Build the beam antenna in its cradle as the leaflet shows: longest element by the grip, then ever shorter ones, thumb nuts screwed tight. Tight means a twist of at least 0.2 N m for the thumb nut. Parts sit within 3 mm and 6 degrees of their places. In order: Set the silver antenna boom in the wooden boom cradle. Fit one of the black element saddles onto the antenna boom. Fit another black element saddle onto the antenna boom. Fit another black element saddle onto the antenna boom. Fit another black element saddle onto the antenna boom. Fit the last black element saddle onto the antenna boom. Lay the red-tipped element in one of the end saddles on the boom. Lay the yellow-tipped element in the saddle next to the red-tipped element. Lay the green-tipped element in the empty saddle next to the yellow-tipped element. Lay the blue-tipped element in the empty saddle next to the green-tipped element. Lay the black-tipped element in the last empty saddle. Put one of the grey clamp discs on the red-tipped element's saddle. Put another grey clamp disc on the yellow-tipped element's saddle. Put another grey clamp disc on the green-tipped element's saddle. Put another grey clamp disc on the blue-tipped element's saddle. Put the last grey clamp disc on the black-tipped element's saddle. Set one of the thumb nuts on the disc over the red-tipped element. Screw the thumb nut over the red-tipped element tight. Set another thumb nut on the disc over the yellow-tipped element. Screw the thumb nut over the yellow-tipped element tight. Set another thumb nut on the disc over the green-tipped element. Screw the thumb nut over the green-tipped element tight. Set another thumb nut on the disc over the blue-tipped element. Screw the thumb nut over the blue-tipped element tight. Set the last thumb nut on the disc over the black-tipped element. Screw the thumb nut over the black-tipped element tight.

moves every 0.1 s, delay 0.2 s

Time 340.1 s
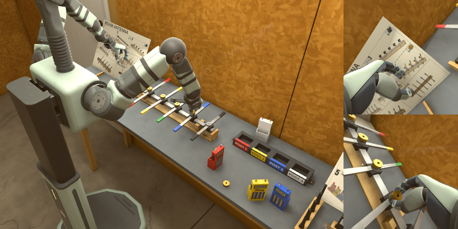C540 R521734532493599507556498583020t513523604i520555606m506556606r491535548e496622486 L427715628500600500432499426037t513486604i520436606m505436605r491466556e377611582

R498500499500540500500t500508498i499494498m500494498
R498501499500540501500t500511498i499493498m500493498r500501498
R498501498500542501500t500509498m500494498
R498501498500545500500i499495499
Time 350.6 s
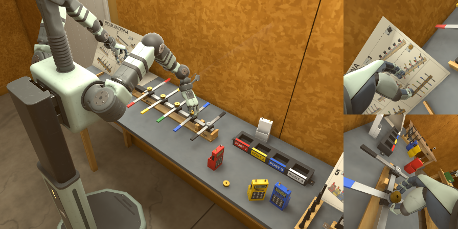C540 R521734531500600500559500419036t512515605i520563605m505563605r492534556e476633518 L427715628500600499432499426037t513486604i520436606m505436605r491466556e377611582

R502500499501444499500
R501500499501446499500
R501499499501448499500
R502498499501452499500
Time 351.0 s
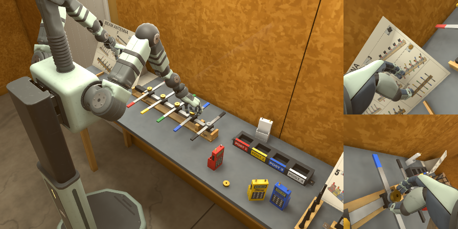C540 R521735531499600499600501502036t512515605i520563605m505563605r492534556e477623511 L427715628500600499432499426037t513486604i520436606m505436605r491466556e377611582

R502498499501455499500
R502499499500456500500
R502499499500457500500
R502499500501456500500
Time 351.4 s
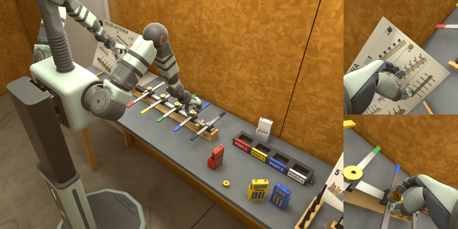C540 R521734531499600499575501567036t512515605i520563605m505563605r492534556e488620495 L427715628500600499432499426037t513486604i520436606m505436605r491466556e377611582

R501500500501451500500
R500500500500447499500
R500500500500444499500
R500500500500444500500
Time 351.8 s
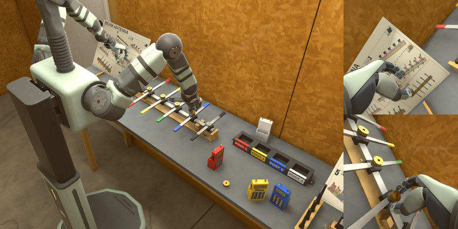C540 R522734532499600500521500598036t512515605i520563605m505563605r492534556e499626485 L427715628500600500432499426037t513486604i520436606m505436605r491466556e377611582

R499500499500444500500
R498500499500444500500
R497499499500444500500
R497499499500444500500
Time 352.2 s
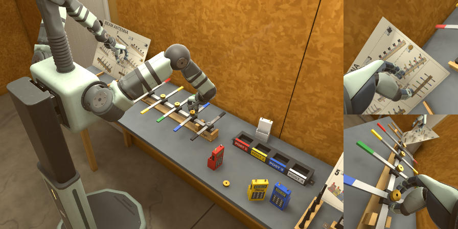C540 R522734532500600500439500579036t512515605i520563605m505563605r492534556e504638489 L427715628500600500432499426037t513486604i520436606m505436605r491466556e377611582

R497500499500444500500
R498500498500445499500t500502500i500499500m500499500
R498500497500445499500t500505500i500496500m500495500e495529520
R497499498499447499500t500505500
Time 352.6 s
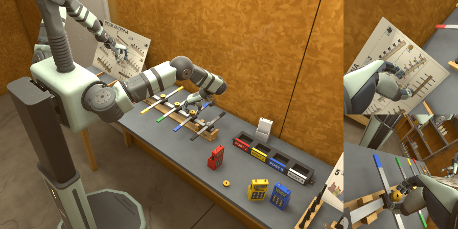C540 R521734532499600501400499505036t512515605i520563605m505563605r492534556e506654496 L427715628500600500432499426037t513486604i520436606m505436605r491466556e377611582

R497499499499466500500t500505500i500496500m501495500
R498499498499488500500t500505500i500496500m501495500
Rt500505500i500496500m500496500
Rt500502500i500499500m500499500
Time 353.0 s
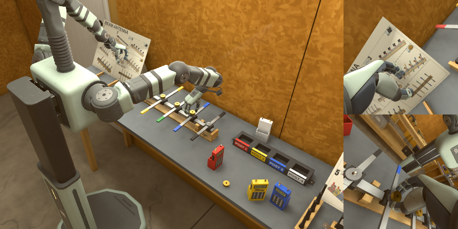C540 R521734532499600500417499445025t513520605i520558605m506557605r492534556e503659502 L427715628500600499432499426037t513486604i520436606m505436605r491466556e377611582

Rt501510497i500497499m500497498r500500498
Rt502518494i499494498m500493497
R497500499t502519494i499493498r500500497
Ri499493498m499491496
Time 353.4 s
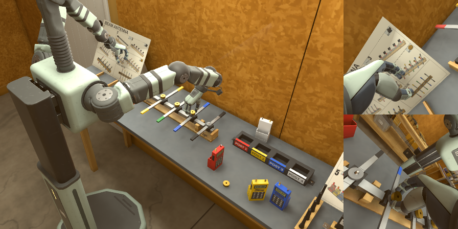C540 R521734532499600500416499445021t513522604i520556605m506556605r492534555e503659502 L427715628500600500432499426037t513486604i520436606m505436605r491466556e377611582

R497499499t501518494i499492498m499490496r500500498
Rr500500498
R497499500t501520493i499491497m500489496r500500498
Ri499492498m500490497r500500498
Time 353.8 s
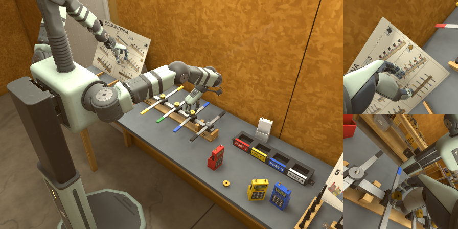C540 R521734532499600500416499445019t513524604i519555605m505555604r492534552e503659503 L427715628500600500432499426037t513486604i520436606m505436605r491466556e377611582

R497499500501510500500t501518494m500491497r500500498
R496499500501533499500i499493498r500501498
R497499500500549499500t500517495i499494498m499492497r500501498
R498499501501555500500t500515496i499495499
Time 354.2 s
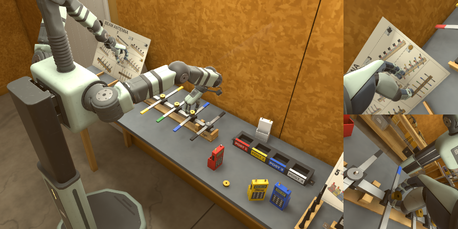C540 R521734532500600500410500457019t513523604i520554605m506555605r492534550e504657500 L427715628500600500432499426037t513486604i520436606m505436605r491466556e377611582

R499499501501556501500t500514496i499496499m499493498r500501499
R499499501501555501500m500494498r500501499
R500499501501555500500t500513496
R501499501501555500500t500512497i500496499r500501499
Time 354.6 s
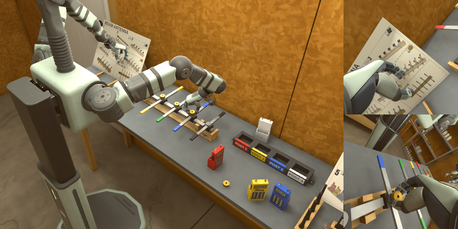C540 R521734532500600500408500538019t512523604i519554605m505555605r492535548e505643493 L427715628500600500432499426037t513486604i520436606m505436605r491466556e377611582

R501499500500555500500i500497499m500494498
R501499500500555500500e491474487
R501500499501554500500
R501500499501555500500
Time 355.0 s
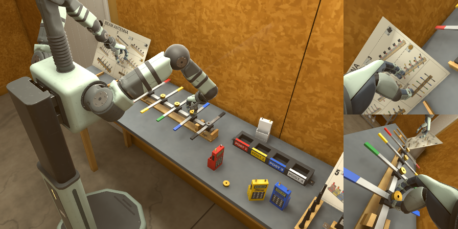C540 R521734533500600500478500598019t512523604i520555605m506555605r492536547e501629487 L427715628500600500432499426037t513486604i520436606m505436605r491466556e377611582

R501500498500553500500
R501500499500548500500
R501500499500545500500
R500500499500543500500
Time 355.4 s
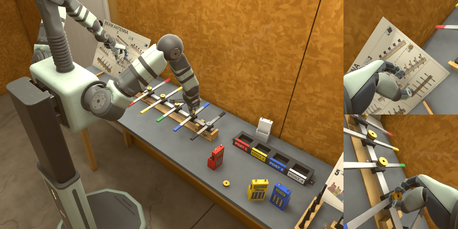C540 R521735532500600500555500584019t512523604i520555605m506556605r492536547e493622491 L427715628500600500432499426037t513486604i520436606m505436605r491466556e377611582

R499500498500543500500
R499500498500545501500
R499501498500548501500
R499501497500552501500t502511497i499495499m499492497
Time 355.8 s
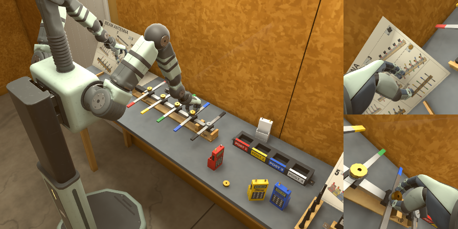C540 R521734532500600500591500541019t511524604i520555605m506556605r492536547e480621506 L427715628500600499432499426037t513486604i520436606m505436605r491466556e377611582

R498500497500555501500
R498501497500556501500
R498501498500556501500
R498501498500556501500
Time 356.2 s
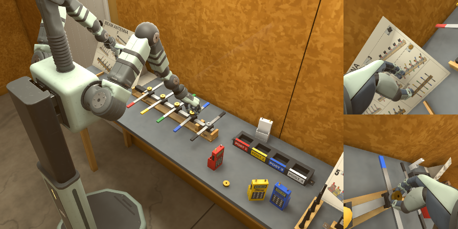C540 R521734532500600501588500453019t512523604i520555605m505556605r492536547e475628516 L427715628500600500432499426037t513486604i520436606m505436605r491466556e377611582

R498501499500555501500
R498501499500555501500
R498501499500555502500
R498501499500549502500t500508498i499496499m500495498
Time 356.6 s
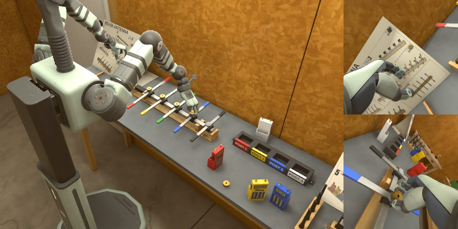C540 R521734532501600500523500403019t513524604i520555605m505556605r492536547e480640520 L427715628500600500432499426037t513486604i520436606m505436605r491466556e377611582

R499501500500531501500t500502500i500499500m500499500
R499501499501515500500t499500500i500501500m500501500
R498500498501505500500t500499500
Ri500501500m500501500
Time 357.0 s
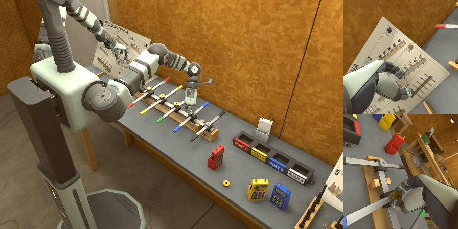C540 R521734532501600500472500404021t513522605i520556605m505556605r492536547e483651521 L427715628500600500432499426037t513486604i520436606m505436605r491466556e377611582

R500500498t499500500i500501500m500502500
Rt499497500i500504500m500504500
Rt499494499i499507500m500506500r500499503
R501500497500499500500t499493499m500505500r500498505
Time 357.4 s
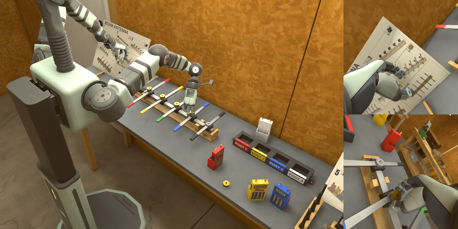C540 R520735532500600500471500404025t513520605i520558605m505558605r492536547e484651521 L427715628500600500432499426037t513486604i520436606m505436605r491466556e377611582

R501499497500497501500t500496500i500503500r500498506
R501499497500481500500t500499500r500499505
R500499497500460499500r500499504
R499499498500448500500e484467499
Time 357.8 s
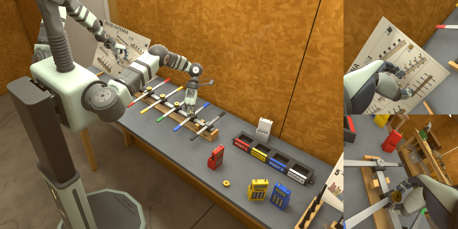C540 R521735532499600500477500403036t512514604i520564605m505563605r492534552e483649521 L427715628500600500432499426037t513486604i520436606m505436605r491466556e377611582

R499499498500444500500
R500499498501444499500
R501499499501445499500
R501500499501445499500
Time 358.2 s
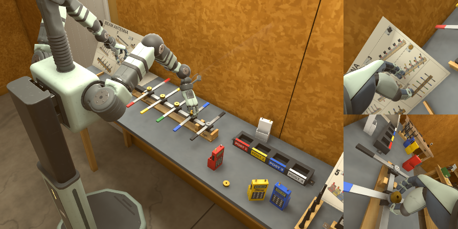C540 R521735531499600500562500421036t513515604i520564605m505563605r492533555e476633519 L427715628500600499432499426037t513486604i520436606m505436605r491466556e377611582

R502500499501444499500
R501499499501445500500
R501499499500447500500
R502499499501450499500
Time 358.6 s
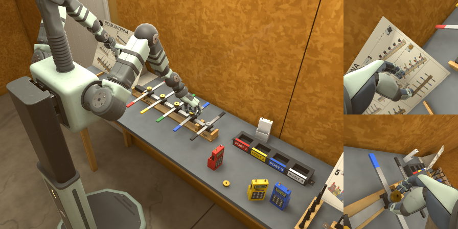C540 R521735531499600500600501495036t513515604i520564605m505563605r492533555e475624513 L427715628500600499432499426037t513486604i520436606m505436605r491466556e377611582

R502499499501454499500
R502499499501457499500
R502499499500457500500
R502499499500455500500
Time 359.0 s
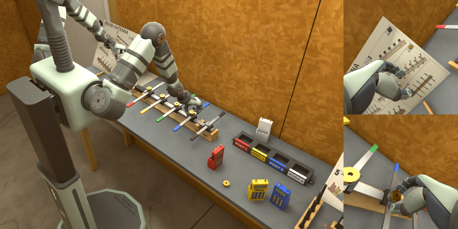C540 R521735532500600500579501562036t513515604i520564605m505563605r492533555e486620499 L427715628500600499432499426037t513486604i520436606m505436605r491466556e377611582

R501499500501452500500
R501499500501448500500
R500500500500445500500
R500500500500444500500
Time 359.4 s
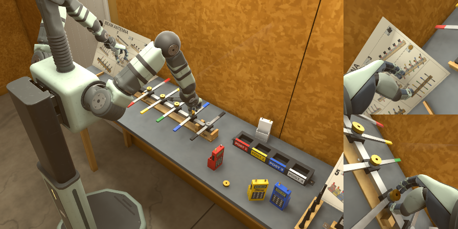C540 R522735532500600500528500596036t513515604i520564605m505563605r492533555e498625487 L427715628500600500432499426037t513486604i520436606m505436605r491466556e377611582

R499500500500443500500
R498500499500443500500
R498500499500445500500
R498500499500446500500
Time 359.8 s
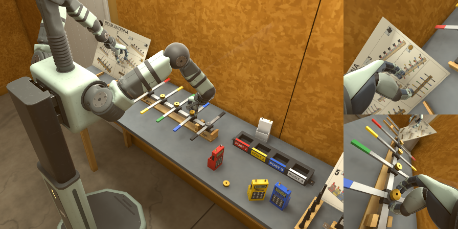C540 R522735533499600500436500577036t513515604i520564605m505563605r492533555e504637489 L427715628500600500432499426037t513486604i520436606m505436605r491466556e377611582

R497500498500445499500
R497499497500445499500
R497499498499445499500t500503500i500496500m500497500
R498500497499445499500t500505500i500495500m500495500
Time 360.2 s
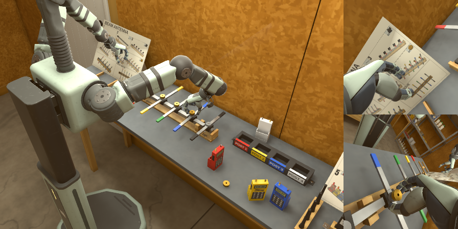C540 R521735532500600501400500502036t513515604i520564605m505563605r492533555e506653496 L427715628500600500432499426037t513486604i520436606m505436605r491466556e377611582

R498499498499458500500i500495500
R497499499500481500500t500504500i500495500m500495500
R498499498500496500500t500503500i500495500m500495500
Rt500503500
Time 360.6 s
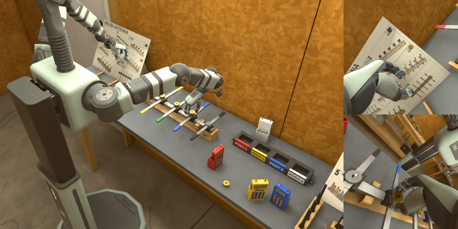C540 R521735532499600500416500446027t513519604i520559605m505559605r492533555e503661502 L427715628500600500432499426037t513486604i520436606m505436605r491466556e377611582

Rt500504500m501500500
R498500499500513500500t500499500m500499500
R498500499500535499500t501510498i499495499m500494498r500501499
R499499499500551499500t502519494i498490497m499489496r500500498
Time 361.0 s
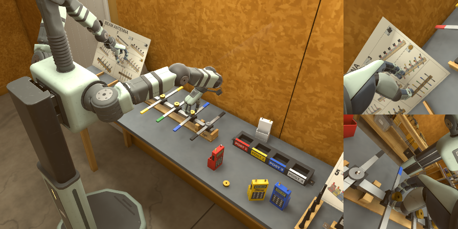C540 R521735532499600500413499452022t513521604i520555605m506557606r492533555e504661501 L427715628500600500432499426037t513486604i520436606m505436605r491466556e377611582

R499499500500555500500t502517495i498492497m499490496r500500497e504472484
R499499500501555501500t502516495i499491497m500489496
R500498500501554500500t501512497i499493498m500490497r500500498
R501498500500555500500r500500498
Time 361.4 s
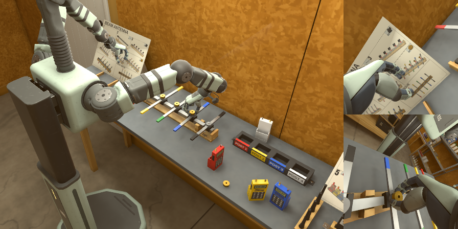C540 R521735532500600499402500520018t513524604i520553605m505556605r492534553e505648495 L427715628500600500432499426037t513486604i520436606m505436605r491466556e377611582

R502498500500555500500m499491497r500500498
R502499499501556500500t500511497r500500498e491468485
R501499498501555499500t500509498i499494499m500493497r500500498
R501499498500555500500t500507498i499495499r500501498
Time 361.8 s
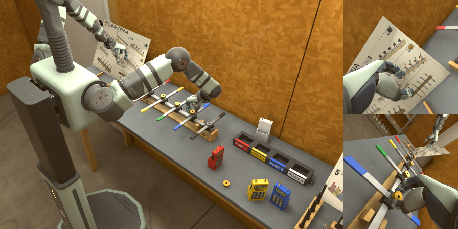C540 R521735533499600499450500587018t513524604i520553605m505556606r492534550e501633489 L427715628500600499432499426037t513486604i520436606m505436605r491466556e377611582

R501499498500555500500t499506499i499495499m500494498
R501499498500553500500t499504499i499496499r500501499
R501499498500548499500m500494498r500501499
R501500498500545499500t499504499m500495498r500501500
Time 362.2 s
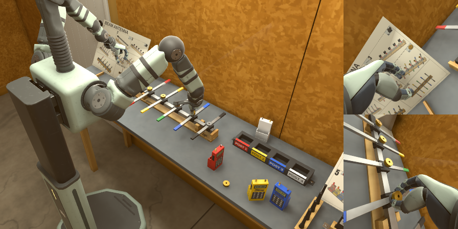C540 R521735532499600500531501595019t513523604i520554606m505556606r492535548e494623490 L427715628500600500432499426037t513486604i520436606m505436605r491466556e377611582

R501500498500544500500t498504499i499497499
R500500497499543500500r500500502
R499500497499544500500
R499500497500549500500t498506499i500497499
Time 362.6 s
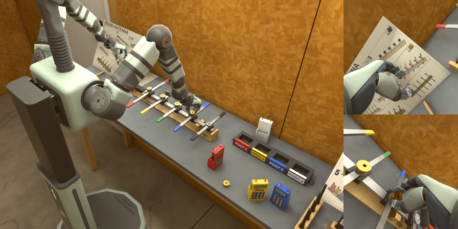C540 R521735532499600500585500553020t514522604i520554606m506555606r492536548e482621504 L427715628500600499432499426037t513486604i520436606m505436605r491466556e377611582

R499500497500553500500t499505499
R499500497500554500500t499506499
R499501497500555500500m499495498
R498501498500555501500t500507498r500500499
